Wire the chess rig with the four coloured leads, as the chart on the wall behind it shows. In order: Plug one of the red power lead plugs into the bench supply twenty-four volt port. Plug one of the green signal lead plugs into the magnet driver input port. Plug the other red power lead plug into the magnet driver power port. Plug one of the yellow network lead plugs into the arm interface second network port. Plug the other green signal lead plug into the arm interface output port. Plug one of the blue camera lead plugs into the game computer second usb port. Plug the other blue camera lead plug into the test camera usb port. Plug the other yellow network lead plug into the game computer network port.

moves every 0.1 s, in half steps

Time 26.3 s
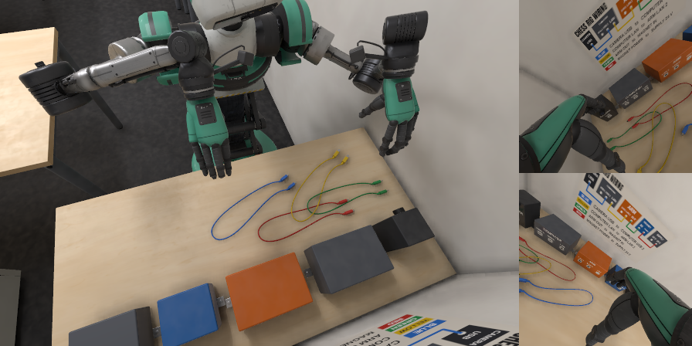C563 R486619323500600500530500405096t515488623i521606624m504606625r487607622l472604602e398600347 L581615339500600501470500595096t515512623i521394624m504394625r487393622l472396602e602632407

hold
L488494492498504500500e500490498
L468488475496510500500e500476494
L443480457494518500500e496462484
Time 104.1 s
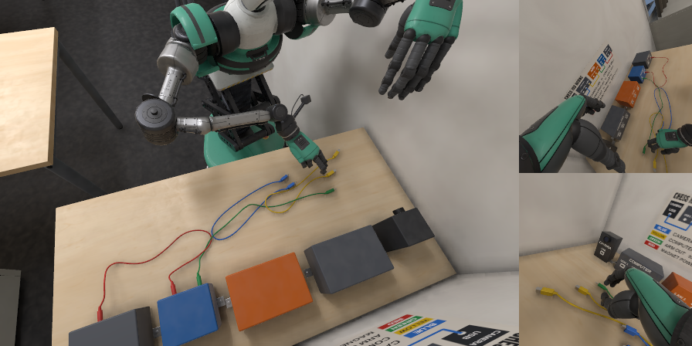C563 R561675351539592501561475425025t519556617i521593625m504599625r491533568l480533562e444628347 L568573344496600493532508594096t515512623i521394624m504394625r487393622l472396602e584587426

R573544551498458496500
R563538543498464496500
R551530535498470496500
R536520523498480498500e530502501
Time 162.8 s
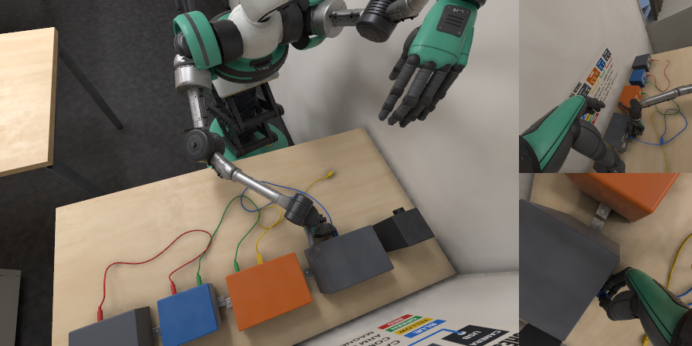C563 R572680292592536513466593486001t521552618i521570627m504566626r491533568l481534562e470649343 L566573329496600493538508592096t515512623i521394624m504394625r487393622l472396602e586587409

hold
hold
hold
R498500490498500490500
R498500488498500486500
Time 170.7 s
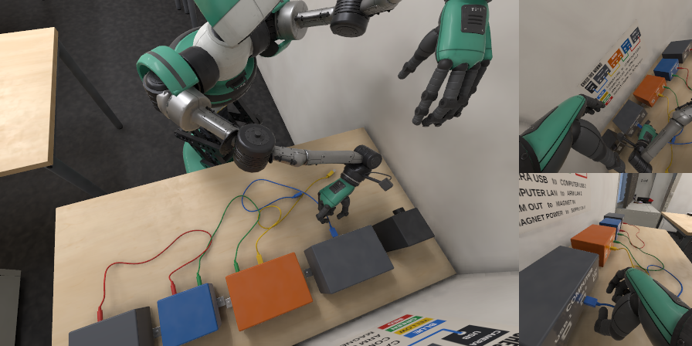C563 R570678298514585449406496467016t517525606i517568607m506543575r490540566l479539560e506625328 L575573329498600492505508600096t515512623i521394624m504394625r487393622l472396602e568587412

R507532466502500500500
R505536468
R504534480500498500500e504528512
R502522492e502522506
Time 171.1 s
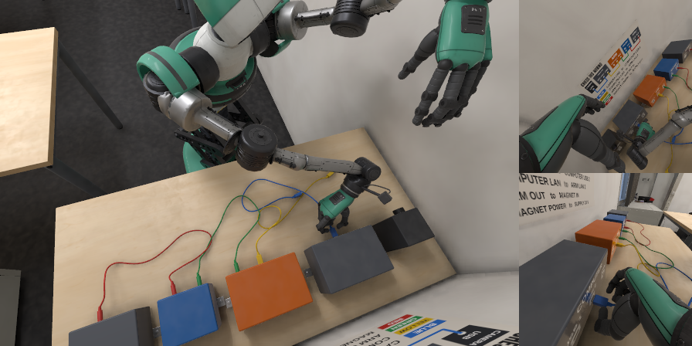C563 R571685291514585449406496467016t517525606i517568607m506543575r490540566l479539560e507629331 L575573329498600492505508600096t515512623i521394624m504394625r487393622l472396602e568587412

R500512498
hold
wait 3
R500500498
hold
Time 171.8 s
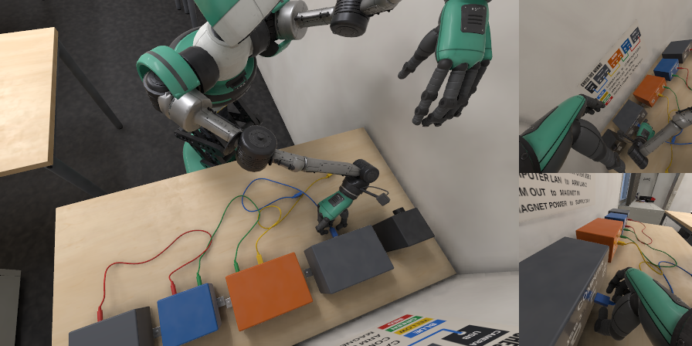C563 R571687291515585449406496467016t517525606i517568607m506543575r490540566l479539560e507631332 L575573329498600492505508600096t515512623i521394624m504394625r487393622l472396602e568587412

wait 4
Rr500500499
Rt501505500i501495500r500500499
Rr501500500
Rr500500501
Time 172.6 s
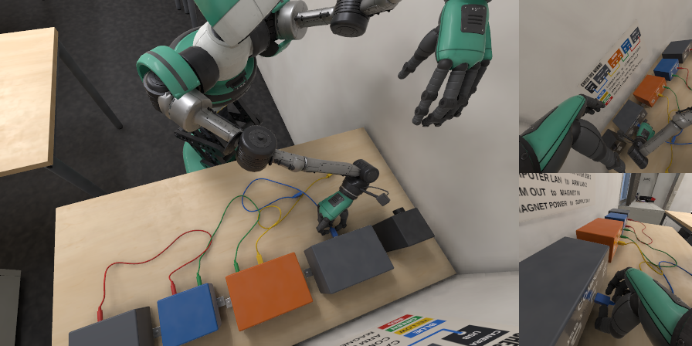C563 R571687291515585449406496467010t518529606i518564608m506543575r490540565l479539560e507631332 L575573329498600492505508600096t515512623i521394624m504394625r487393622l472396602e568587412

Ri500495500
Rt500501500i500495500
Rt500502500i500495500
Rt500503500i501495500
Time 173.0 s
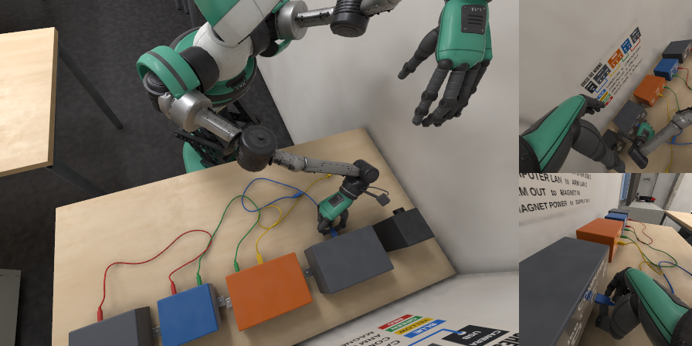C563 R571687291515585449406496467007t518531606i518560608m506543575r490540566l479539560e507631332 L575573329498600492505508600096t515512623i521394624m504394625r487393622l472396602e568587412

Rt500501499i500497499m500500499
Rt500506497i501493496m500500497r500500497l500500498
Rt501511495i502489494l501500497
Rt501512495i502489494m500500497r500500497
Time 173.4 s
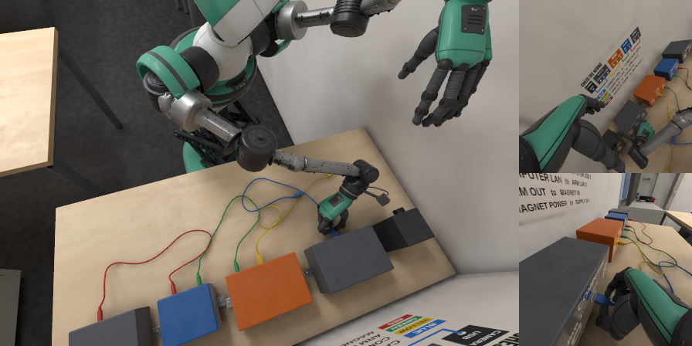C563 R571687291515585449406496467005t517532606i518559608m506543572r490540564l479539558e507631332 L575573329498600492505508600096t515512623i521394624m504394625r487393622l472396602e568587412

Rm500500497r500500497l501501497
Rm500500497r500500497
Rm500500497l500500498
Rm500500497r500500497l500500498
hold
Rm500500497r500501497l500501498
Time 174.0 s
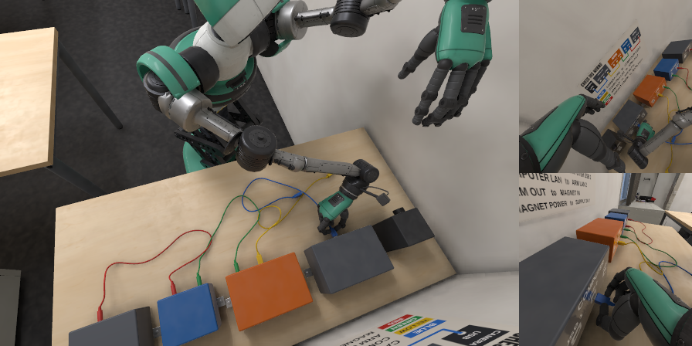C563 R572687291515585449406496467005t517532607i518560608m506543567r490540559l479540554e507631332 L575573329498600492505508600096t515512623i521394624m504394625r487393622l472396602e568587412

Rt502513493i503486492m500500497l500501498
R500500498t503521487i505480486m500501498
R500500496t503523485i505477484m500501498r500501499
R502500492t503524485l500501499
R502500490m500501499
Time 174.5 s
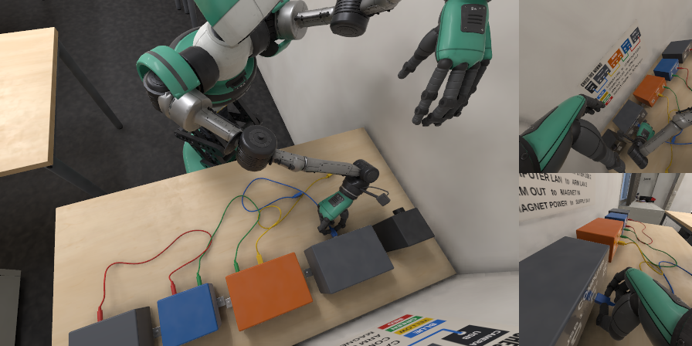C563 R572687291515585449406496467005t518532607i518560608m506544564r490541557l478541552e508631332 L575573329498600492505508600096t515512623i521394624m504394625r487393622l472396602e568587412

Ri505476483r499501499l500501499
hold
hold
hold
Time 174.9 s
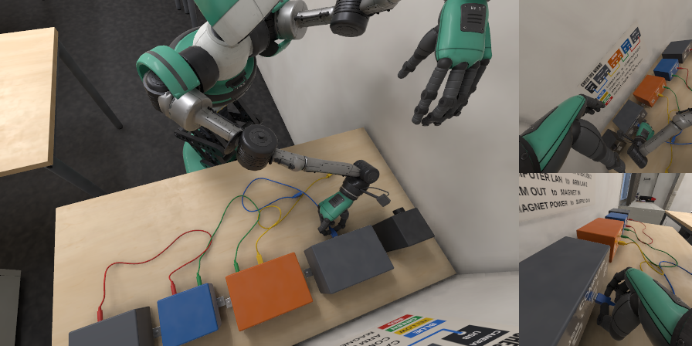C563 R572687291515585449406496467005t517533606i518560609m506545563r490542556l478542551e508631332 L575573329498600492505508600096t515512623i521394624m504394625r487393622l472396602e568587412

hold
hold
R502498492
R502498488
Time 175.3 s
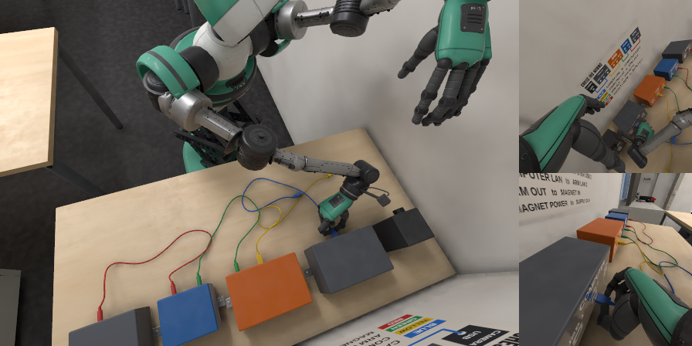C563 R572687290515585449406496467005t516533606i518560609m506545563r490542556l478542551e508631332 L575573329498600492505508600096t515512623i521394624m504394625r487393622l472396602e568587412

R502498486
R504496484
R504498484
R504502486
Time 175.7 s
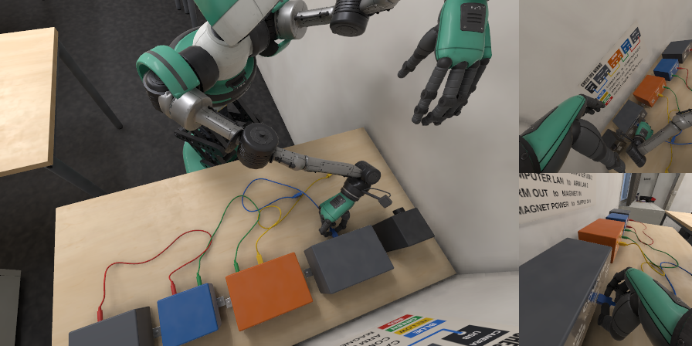C563 R572686289515585449406496467005t516533606i518560609m506545563r490542556l478542551e508631333 L575572329498600492505508600096t515512623i521394624m504394625r487393622l472396602e568587412

R504504486
hold
R502502486
R502502486
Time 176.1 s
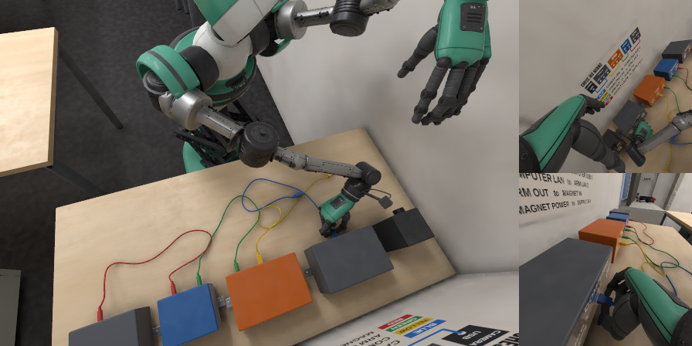C563 R572686289515585449406496467005t516533606i518560609m506545563r490542556l478542551e509631334 L575572329499600492505508600096t515512623i521394624m504394625r487393622l472396602e568587412

hold
hold
R500502490
R498502494
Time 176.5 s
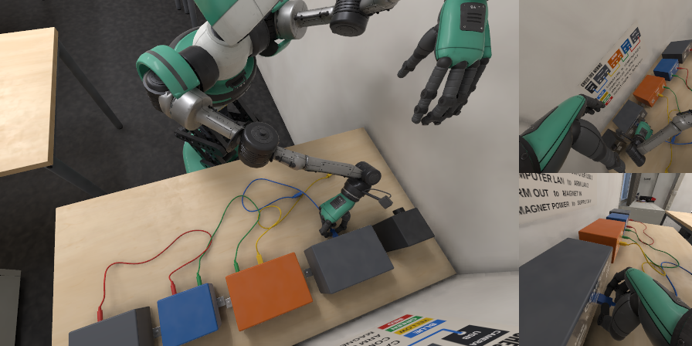C563 R572686289515585449406496467005t516533606i518560609m506545563r490542556l478542551e509631334 L575572329498600492505508600096t515512623i521394624m504394625r487393622l472396602e568587412

R498504498
R498504502
R498504502
hold
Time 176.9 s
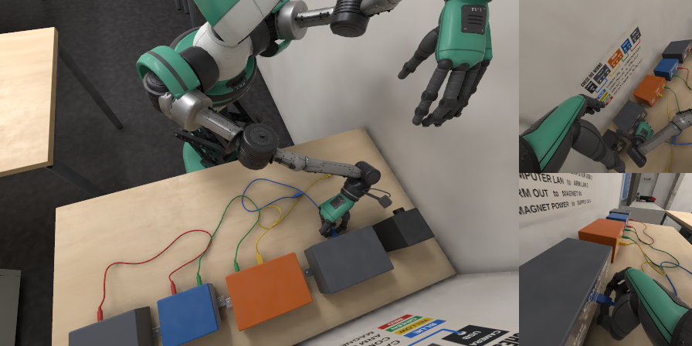C563 R572686289515585449406497467005t517533606i519560609m506545563r490542556l478542551e508631333 L575573329498600492505508600096t515512623i521394624m504394625r487393622l472396602e568587412

hold
Rt502512494i502486492
R498504498t499500500i500499500
Rt500499500i500501500
Rt500498500i500502500
Rt500497501i500503500
Rt500497500i500503500
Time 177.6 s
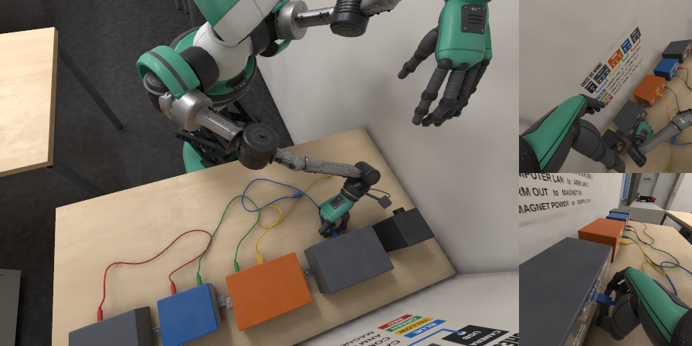C563 R572687289515585449406496467007t517532606i518562609m506545563r490542556l478542551e508631333 L575573329498600492505508600096t515512623i521394624m504394625r487393622l472396602e568587412

Rt499491501i499508499m500499504r500500503l501498502
Rt500493501m500500506r500499504l500499503
R500498500t500496500i499504499m500500506r501497506l501498506
Rm500500506r500499508l500500504
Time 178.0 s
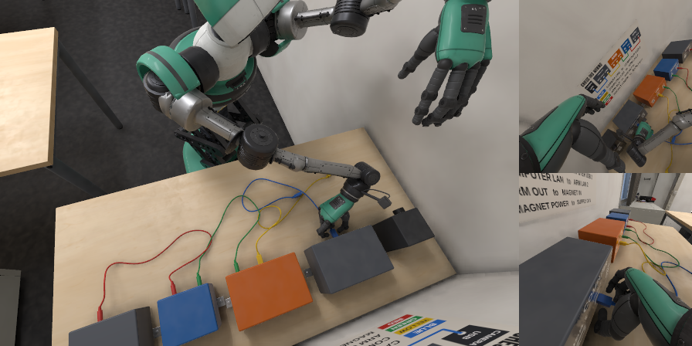C563 R572687289515585449406496467019t517523608i517569608m506545568r490541560l478540554e508631333 L575573329498600492505508600096t515512623i521394624m504394625r487393622l472396602e568587412

Rm500499505r500499508l500499502
Rt500501499m500499504r500501508l500500502
hold
Rm500500501
